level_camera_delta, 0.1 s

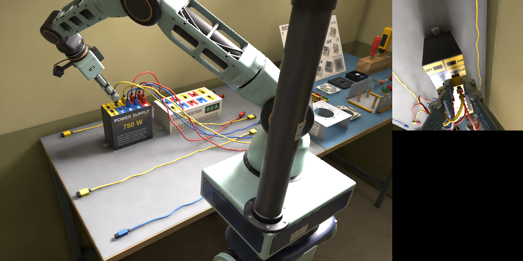R -259 524 994, 33 86 38, -60 -12 79, 20. Base. Camera 717, 2 55 83, 100 -4 0

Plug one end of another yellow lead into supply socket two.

R499503499500500500480 B500500500
